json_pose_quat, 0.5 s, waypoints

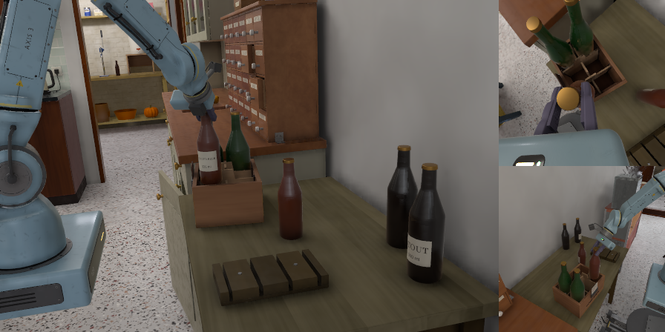R 481 232 290, 35 60 -72, 86 -51 0, 27. Base. Camera 347 -888 467, 19 94 -27, 98 -21 -6
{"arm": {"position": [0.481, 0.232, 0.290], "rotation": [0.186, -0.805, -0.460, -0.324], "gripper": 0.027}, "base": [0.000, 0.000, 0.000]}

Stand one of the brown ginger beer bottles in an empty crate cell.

{"arm": {"position": [0.481, 0.232, 0.235], "rotation": [0.187, -0.806, -0.460, -0.323], "gripper": 0.001}}
